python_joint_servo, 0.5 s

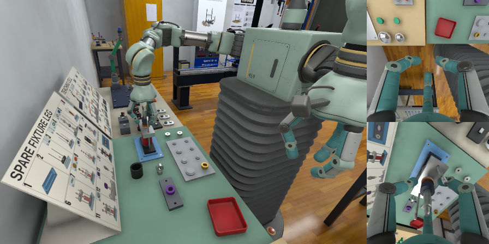R joints 97 28 -105 94 -112 94 37, 523 -128 147, 0 0 -100, -100 1 0, 47, tips 0 -32 146, 27 16 147, -27 16 146. L joints 137 75 -115 127 -111 123 -52, 328 367 302, -1 -1 -100, 49 -87 0, 36, tips 0 26 146, 22 -13 147, -22 -13 147. Torso joints 359. Base. Camera 630 490 505, -35 -79 -51, -92 38 4
right.servo_j([1.697, 0.490, -1.825, 1.641, -1.962, 1.633, 0.648])
right.gripper.move(0.047)
right.move_thumb(0.000, -0.032, 0.146)
right.move_index(0.027, 0.016, 0.147)
right.move_middle(-0.027, 0.016, 0.146)
left.servo_j([2.391, 1.306, -2.008, 2.219, -1.936, 2.151, -0.902])
left.gripper.move(0.036)
left.move_thumb(0.000, 0.026, 0.146)
left.move_index(0.022, -0.013, 0.147)
left.move_middle(-0.022, -0.013, 0.147)
torso.move(0.359)
base.move(0.000, 0.000, 0.000)

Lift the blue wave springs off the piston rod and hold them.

right.gripper.move(0.029)
right.move_thumb(0.000, -0.022, 0.146)
right.move_index(0.018, 0.010, 0.145)
right.move_middle(-0.019, 0.011, 0.146)
left.move_middle(-0.023, -0.013, 0.147)
